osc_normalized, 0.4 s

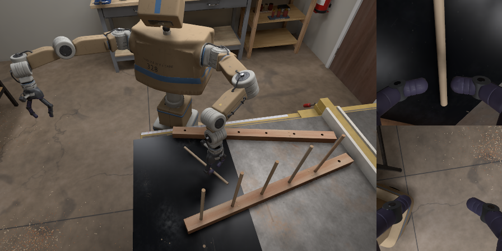R 525 -481 145, 24 17 -96, 32 -94 -9, 65, tips 0 -41 146, 0 41 147. L 464 408 43, 4 8 -100, -90 44 0, 24, tips 0 20 130, 0 -20 130. Base. Camera 1028 514 987, -61 -25 -75, -36 93 -2

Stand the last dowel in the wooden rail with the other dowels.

[0.000, 0.000, 0.000, 0.000, 0.000, 0.000, -0.04, 0.000, 0.000, 0.000, 0.000, 0.000, 0.000, -0.002, 0.004, -0.051, 0.000, 0.000, 0.000, 0.63, 0.000, 0.000, 0.000, 0.000, 0.000, 0.000, 0.000, 0.000, 0.000]
